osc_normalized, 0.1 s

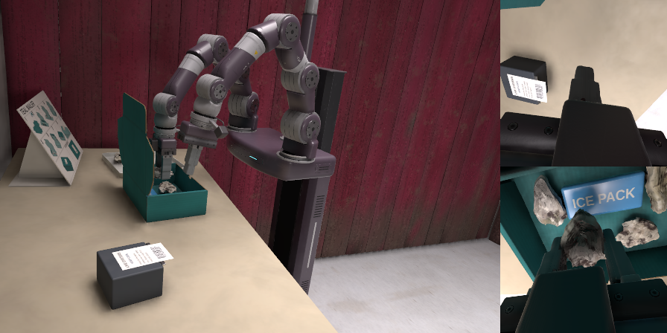R 456 12 118, 0 0 -100, 0 -100 0, 47. L 465 246 210, 21 -1 -98, -98 1 -21, 0. Base. Camera 859 1165 551, -51 -80 -30, -86 50 11

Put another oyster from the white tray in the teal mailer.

[0.042, -0.001, -0.081, 0.000, 0.000, 0.000, 0.16, -0.002, -0.001, 0.002, 0.000, 0.000, 0.000, 1.00, 0.000, 0.000, 0.000]
